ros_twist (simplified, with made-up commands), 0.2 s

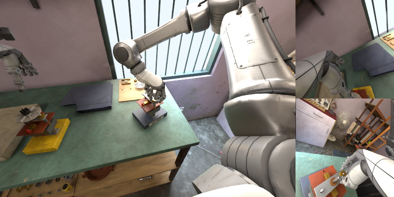R 467 -248 154, -2 -2 -100, -77 -64 2, 15, tips 16 35 134, 26 66 135, 6 66 135, -11 46 60. L 658 190 275, 0 0 -100, -100 0 0, 104, tips 9 10 133, 25 -112 135, 6 -113 135, -11 -113 131. Base. Head -27 41. Camera 131 -39 495, 67 -35 -65, -46 -89 0

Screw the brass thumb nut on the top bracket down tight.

right_twist: {linear: {x: 0.002, y: -0.001, z: 0.000}, angular: {x: 0.00, y: 0.00, z: 0.02}}
right_gripper: {position: 0.000}
right_thumb: {thumb_x: -0.004, thumb_y: -0.060, thumb_z: 0.019}
right_index: {index_x: 0.010, index_y: 0.039, index_z: 0.013}
right_middle: {middle_x: 0.001, middle_y: 0.031, middle_z: 0.016}
right_ring: {ring_x: 0.000, ring_y: 0.000, ring_z: 0.000}
left_twist: {linear: {x: 0.000, y: 0.000, z: 0.000}, angular: {x: 0.00, y: 0.00, z: 0.00}}
left_gripper: {position: 0.104}
left_thumb: {thumb_x: 0.000, thumb_y: 0.000, thumb_z: 0.000}
left_index: {index_x: 0.000, index_y: 0.000, index_z: 0.000}
left_middle: {middle_x: 0.000, middle_y: 0.000, middle_z: 0.000}
left_ring: {ring_x: 0.000, ring_y: 0.000, ring_z: 0.000}
cmd_vel: {linear: {x: 0.000, y: 0.000}, angular: {z: 0.00}}
head: {pan: 0.00, tilt: 0.00}
